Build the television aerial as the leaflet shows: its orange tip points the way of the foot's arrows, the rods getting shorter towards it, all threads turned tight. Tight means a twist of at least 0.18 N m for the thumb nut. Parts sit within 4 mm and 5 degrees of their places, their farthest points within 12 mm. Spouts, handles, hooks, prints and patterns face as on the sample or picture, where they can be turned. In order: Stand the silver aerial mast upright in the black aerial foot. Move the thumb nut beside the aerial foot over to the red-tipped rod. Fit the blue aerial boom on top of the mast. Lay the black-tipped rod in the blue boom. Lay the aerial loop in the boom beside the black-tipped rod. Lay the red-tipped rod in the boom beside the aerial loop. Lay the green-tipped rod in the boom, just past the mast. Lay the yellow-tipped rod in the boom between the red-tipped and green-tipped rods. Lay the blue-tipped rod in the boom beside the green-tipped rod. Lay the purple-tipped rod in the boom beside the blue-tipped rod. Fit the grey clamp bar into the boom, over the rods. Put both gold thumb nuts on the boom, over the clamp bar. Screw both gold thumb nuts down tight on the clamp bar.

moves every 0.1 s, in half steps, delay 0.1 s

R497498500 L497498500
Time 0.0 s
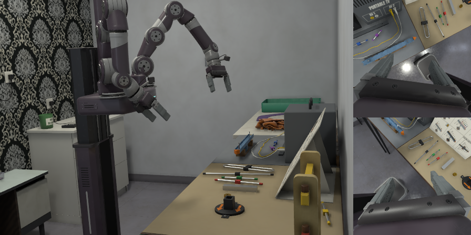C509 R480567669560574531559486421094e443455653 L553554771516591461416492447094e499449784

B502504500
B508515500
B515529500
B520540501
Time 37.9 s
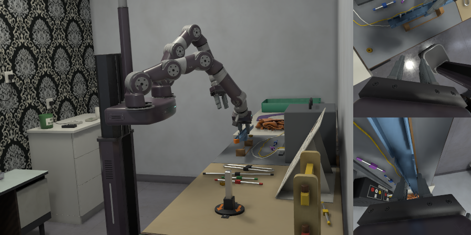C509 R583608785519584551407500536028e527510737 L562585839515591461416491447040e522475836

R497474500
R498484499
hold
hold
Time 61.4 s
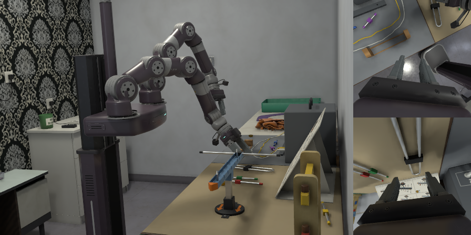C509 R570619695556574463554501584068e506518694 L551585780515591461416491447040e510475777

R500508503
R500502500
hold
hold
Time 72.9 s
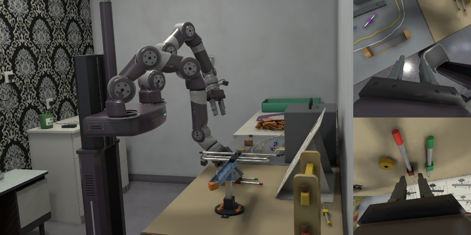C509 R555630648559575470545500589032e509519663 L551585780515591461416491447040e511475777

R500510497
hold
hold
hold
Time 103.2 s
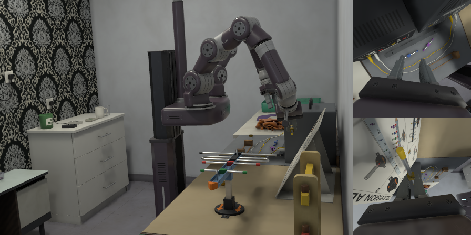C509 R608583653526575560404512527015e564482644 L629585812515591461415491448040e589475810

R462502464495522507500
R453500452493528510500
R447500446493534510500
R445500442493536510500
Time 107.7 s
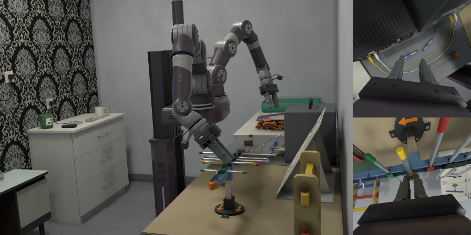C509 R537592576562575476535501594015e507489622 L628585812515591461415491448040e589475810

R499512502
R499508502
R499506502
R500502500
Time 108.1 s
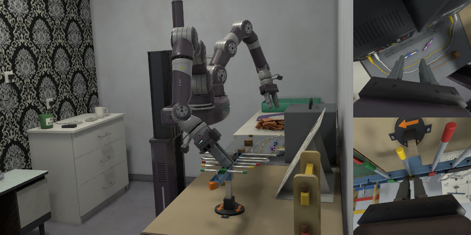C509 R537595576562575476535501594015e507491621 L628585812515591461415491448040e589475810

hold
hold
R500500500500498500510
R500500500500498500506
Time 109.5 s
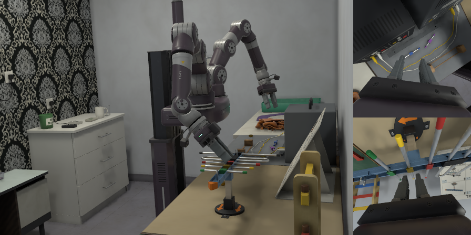C509 R538587578562575477533501594021e508483626 L625585816519592465409503458040e585474811

R532472576508480506500 L477500533516528477500
R539488601510474507500 L477498533518530478500
R544498614513472506500 L477500533518530478500
R548500619513470506500 L475500532519528479500
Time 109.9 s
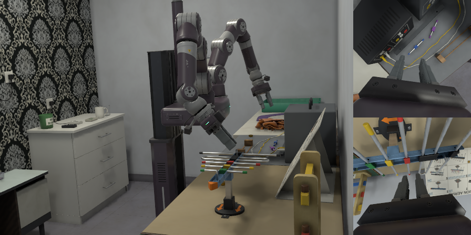C509 R544582595560579491519497598021e514475634 L620585822528592472405523480040e579472813

R550500621514468505500 L475500532520528482500
R549500622512468504511 L477498533520530482500
R547502621513468502500 L478498531521530481500
R548504619512468501500 L477500530523528482500
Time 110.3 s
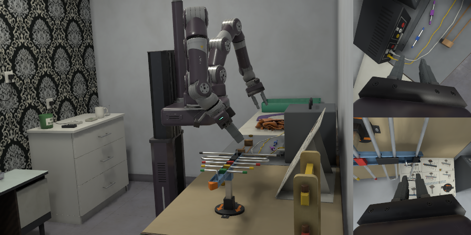C509 R555582621557581511497489599032e521470640 L615585829536591478408538505040e573472815

R548508619510468500500 L475500532524528483500
R547512618510468497500 L475498532523528484500
R547516618508468496500 L475498532525528486500
R547520618506470495500 L475498532526528484500
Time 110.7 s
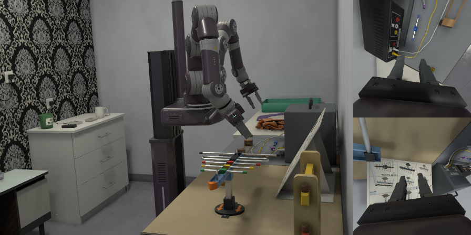C509 R564584647552580529475482595032e532471643 L610585836544589485417546531040e568472816

R548522617506470495500 L477498530528528485500
R546522615507470493500 L478498531526528487500
R546520615506470492500 L475498532526526487500
R546520615502470490500 L475498532528526488500
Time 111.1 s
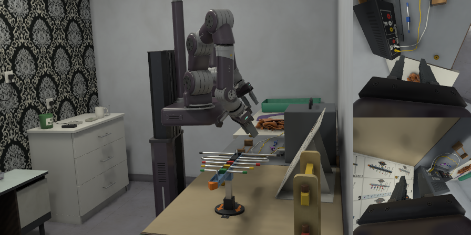C509 R574589672547577544454480586032e547477649 L605585843551586492431546556040e562474817

R544520614501470491500 L475498532530526489500
R542520615501472491500e566532583 L477498530530526489500e489506502
R544522614501472488500 L477498530530526489500
R544520614501470488500 L474498530530524489500
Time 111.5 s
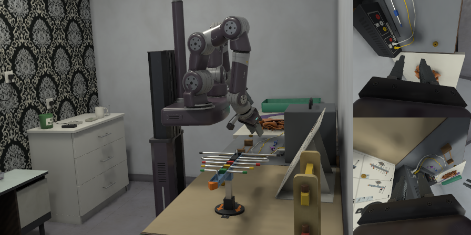C509 R584594697541574554435483574032e562483667 L600585849557582500448536577040e557476818

R543520613501470488500 L475496532530524492500
R544522611499472487500 L475496532532524493500
R544522611499472487500 L475496529532524493500
R544520611498472489500 L475496529532522493500
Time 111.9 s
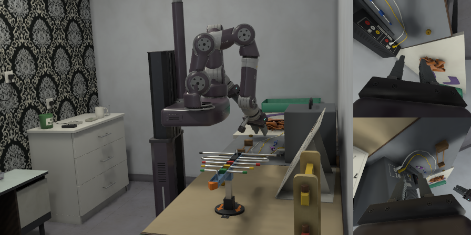C509 R593599722534571561419489558032e571490687 L594584857563577507466520592040e552479819

R544520611498474489500 L477496526529518493500
R544522611498474489500 L482498519523516494500
R545522610498478489500 L489498512514510498500
R545522610499484492500 L494498505508506499500
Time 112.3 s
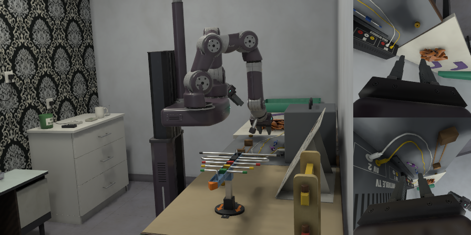C509 R603604746527570566409497541032e575497704 L590584862568572513479503598040e548482820

R546522608501490496500
R546522608
R546522608501498498500
R546522608
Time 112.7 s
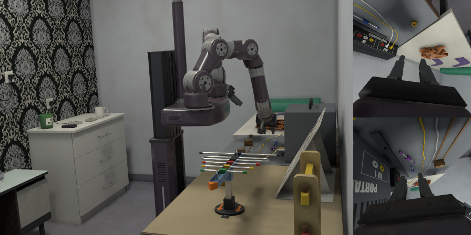C509 R613609770525570567406499535032e577506719 L589584862568572513481500598040e548482820

R548522609
R546522608
R542524603
R539526594
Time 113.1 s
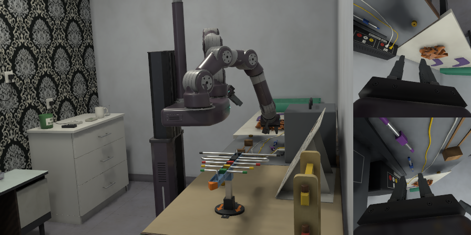C509 R623614794525570567406500535032e578519731 L589584862568572513481500598040e548482820

R532526573
R522522549
R512516525
R505510511500500500500
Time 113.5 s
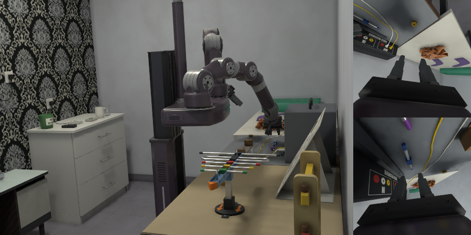C509 R629620808525569567406500535032e579530737 L589584862568572513481500598040e548482820

hold
hold
R500500497
hold
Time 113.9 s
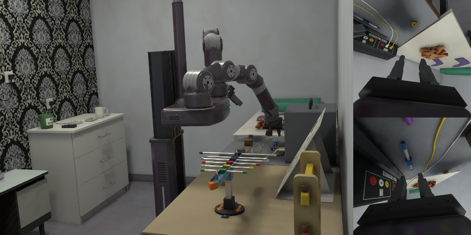C509 R629621809525570567406500535032e579531737 L589584862568572513481500598040e548482820

L498498499
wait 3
R497498498
R496498495
hold
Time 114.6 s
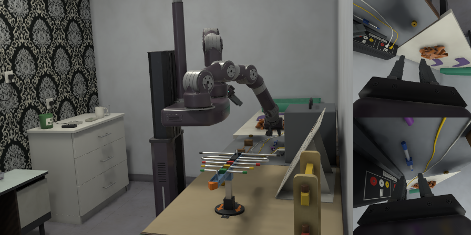C509 R629621809525570567406500535032e579531737 L589584862568572513481500598040e548482820

hold
hold
R497506498
R498514496
R498526496498502499500
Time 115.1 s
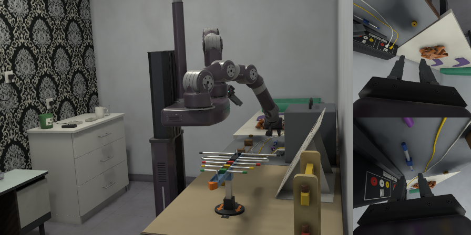C509 R629622809525570567406500535032e579532737 L589584862568572513481500598040e548482820

R498532499
R497534500
R500528503
R502518501
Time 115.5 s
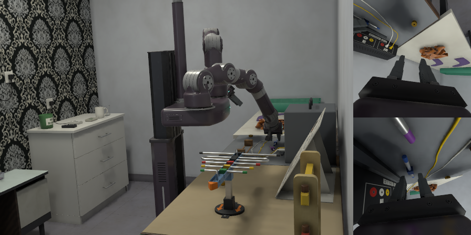C509 R629629809526570566407500536032e579539737 L589584862568572513481500598040e548482820

R500508500
hold
hold
hold
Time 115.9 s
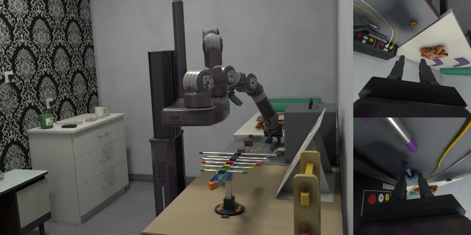C509 R629631809526570567407500536032e579541737 L589584862568572513481500598040e548482820

R500500497500500500468
hold
hold
hold
hold
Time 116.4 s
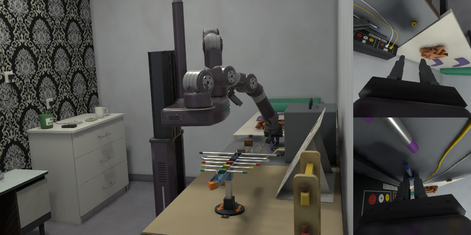C509 R629631809526570566407500536015e579541737 L589584862568572513481500598040e548482820

hold
R497486498
R496472495
R493456485
R487446469
R474448440
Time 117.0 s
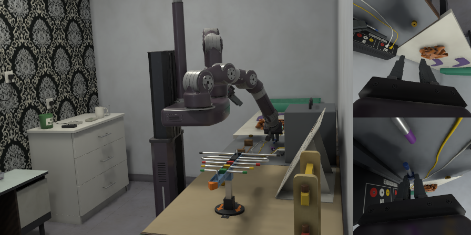C509 R628624807526570567407501536015e579531736 L589584862568572513481500598040e548482820

R460458411500500500500
R452466388
R446472379
R445474376
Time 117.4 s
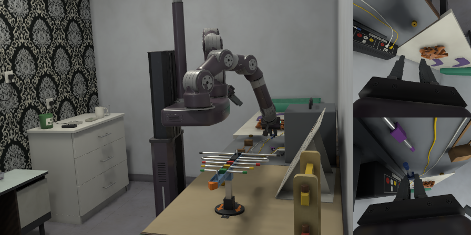C509 R620616787527570566407501536015e577514725 L589584862568572513481500598040e548482820

R447474377e489448431 Le499502504
R447476377
R445476376500500500500
R446476374499506502500
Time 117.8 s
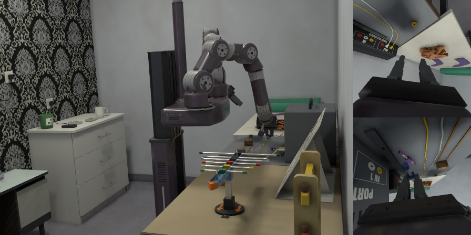C509 R609610761526570566407501536015e575503710 L589584862568572513481500598040e548482820

R446476374498512503500
R449476374494518505500
R450476372493524507500
R449476371493528507500
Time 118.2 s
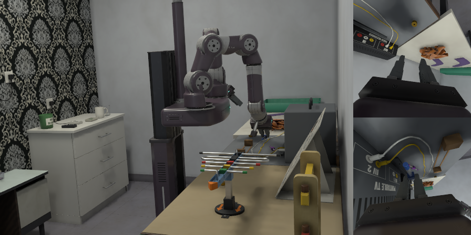C509 R598605733531572561411500546015e571494693 L589584862568572513481500598040e548482820

R449478371493530507500
R449478371493530507500
R449478371493530507500
R449478371494530505500
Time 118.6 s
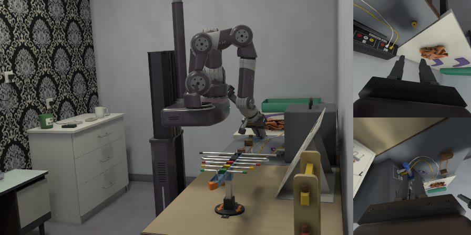C509 R588600706540577550423499564015e562486673 L589584862568572513481500598040e548482820

R452476371494530505500
R450476369494530505500
R447476370495530504500
R447478370496532502500
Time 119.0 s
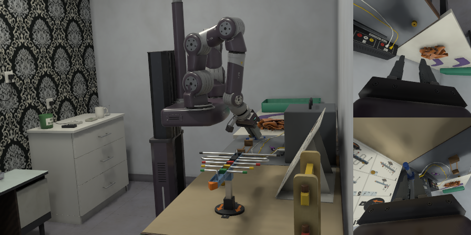C509 R577594679548579538439499579015e547479654 L589584862568572513481500598040e548482820

R451480378495530504500
R468488424496518502500
R489496470
hold
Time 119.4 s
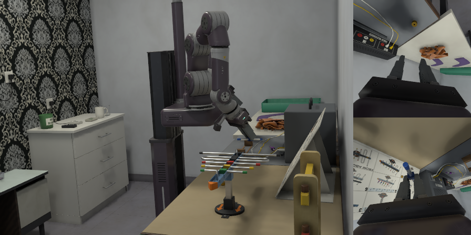C509 R569591659553580528453501588015e536476646 L589584862568572513481500598040e548482820

hold
hold
hold
R501500498
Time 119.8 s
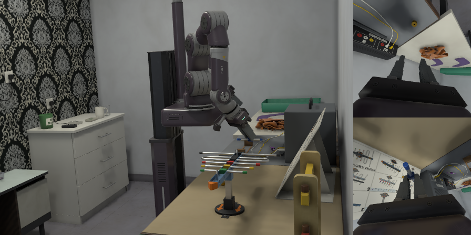C509 R569591658553581527453501588015e536475646 L589584862568572513481500598040e548482820

R503500500
hold
hold
hold
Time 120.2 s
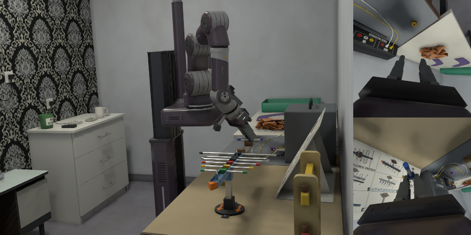C509 R570591658553581527453501588015e537476646 L589584862568572513481500598040e548482820

R477488445499512502500
R457478391497526500500
R447476370498530499500
R447476370498530499500
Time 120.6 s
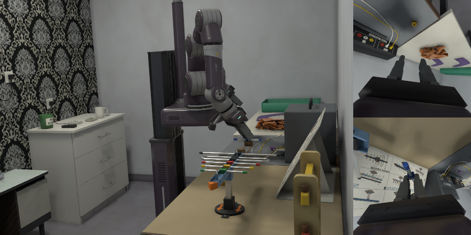C509 R563587640557580518466502594015e527473642 L589584862568572513481500598040e548482820

R447478370498532499500
R447480370498532496500
R448486368498532496500
R448492368498530496500
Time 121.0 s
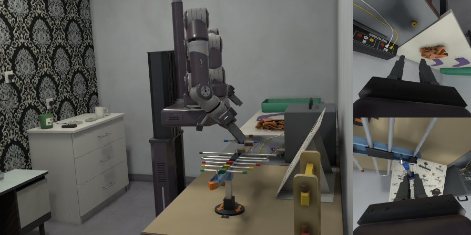C509 R552583612561579504489503599015e517474636 L589584862568572513481500598040e548482820

R447496367499530494500
R445498369499532492500
R445498369499532492500
R447498367499530492500
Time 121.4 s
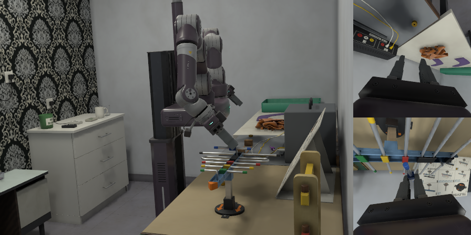C509 R541582584565575491511503599015e509481627 L589584862568572513481500598040e548482820

R447498370499530492500
R450500377497530490500
R458506397497526493500
R468512424499520494500
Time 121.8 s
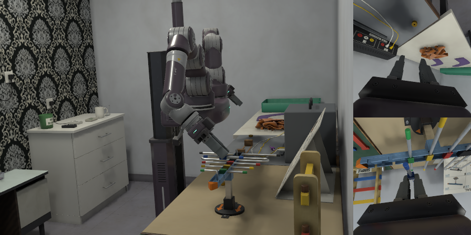C509 R531583559567571478530502595015e503493619 L589584862568572513481500598040e548482820

R484510457
R495508482498506499500
R499504494
hold
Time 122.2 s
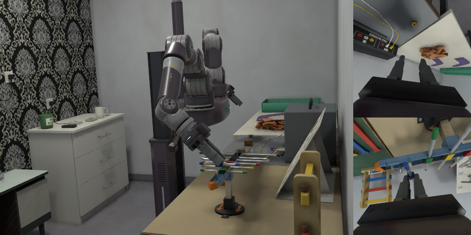C509 R529585553567570474535502594015e502497616 L589584862568572513481500598040e548482820

hold
hold
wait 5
R502498504
hold
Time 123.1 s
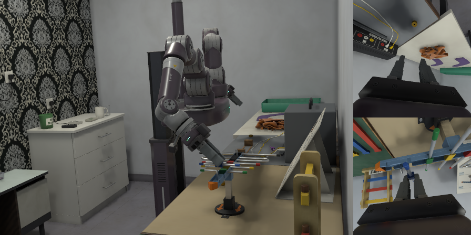C509 R529585553566570474535502594015e502497616 L589584862568572513481500598040e548482820

hold
hold
R502504501
R502510501
R502516501499500502500
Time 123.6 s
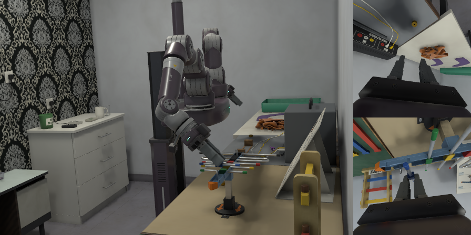C509 R529586553566570474535502594015e502498616 L589584862568572513481500598040e548482820

R500522500
R500522500499502502500
R500522500
R500520503
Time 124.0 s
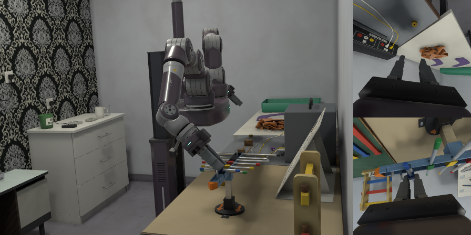C509 R528590553566570473536503593015e502501615 L589584862568572513481500598040e548482820

R502516501
R500510500
R502506501
hold
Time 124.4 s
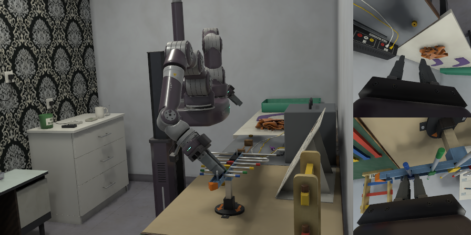C509 R528594553565571473536503593015e501503614 L589584862568572513481500598040e548482820

hold
hold
R502498501500500500510
R502498501500500500506
hold
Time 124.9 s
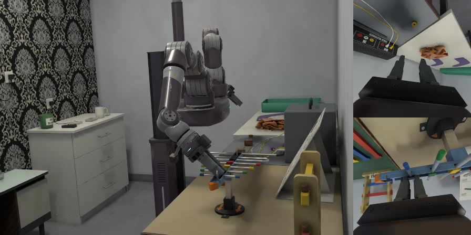C509 R528594553565571473536503593025e501503614 L589584862568572513481500598040e548482820

hold
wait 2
R502490501
R502480501
R502462501
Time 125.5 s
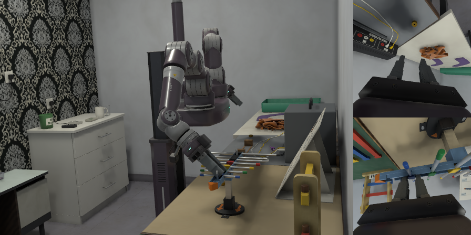C509 R528593553565571473536503593021e502501615 L589584862568572513481500598040e548482820

R502448504
R505444513500496500500
R512446528500490503500
R522460552501484506500
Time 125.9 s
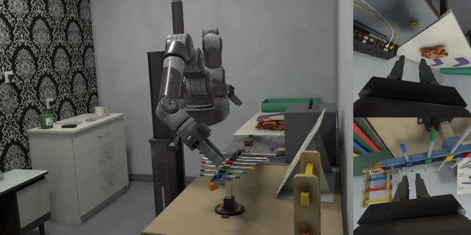C509 R529582555566571474534503594021e503492619 L589584862568572513481500598040e548482820

R534474577503476507500
R542488600503468510500
R548498612503464510500
R549502618503464510500
